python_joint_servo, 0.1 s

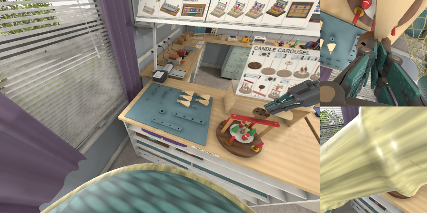R joints 150 57 27 110 -35 -64 104, 642 -311 284, -7 49 -87, -99 -13 0, 4. Torso joints 671. Camera 125 29 661, 64 26 -72, 38 -93 0
arm.servo_j([2.624, 0.987, 0.463, 1.923, -0.613, -1.114, 1.819])
arm.gripper.move(0.004)
torso.move(0.671)

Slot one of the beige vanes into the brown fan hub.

arm.servo_j([2.626, 0.989, 0.462, 1.926, -0.613, -1.114, 1.820])
arm.gripper.move(0.019)
